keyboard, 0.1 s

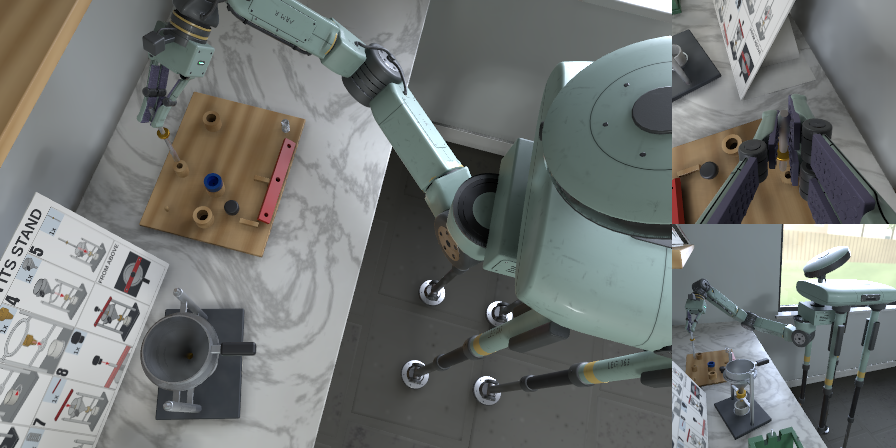R -268 800 483, -44 64 -63, -82 0 57, 6. Base. Camera 1045, 5 94 34, 100 -5 0

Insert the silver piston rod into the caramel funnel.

> d7 r13 s15 q1 x6
